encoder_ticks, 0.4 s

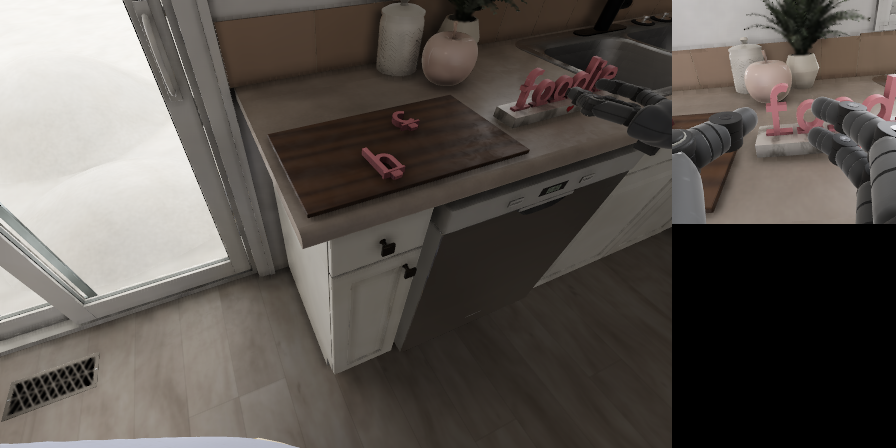R joints 113 64 -127 116 16 -5 -171, 882 -208 114, 72 69 -5, 68 -72 -14, 48, tips 0 -36 177, 15 34 179, -15 35 178. Torso joints 497. Base. Head 22 47. Camera 128 23 403, 63 26 -73, 37 -93 -1
3330,2779,598,3362,2231,1994,107,48,0,-36,177,15,34,179,-15,35,178,497,0,0,2048,2298,2582

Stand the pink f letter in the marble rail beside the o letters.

3352,2812,616,3372,2153,2022,116,50,0,-37,177,15,36,179,-15,35,178,497,0,0,2048,2297,2582
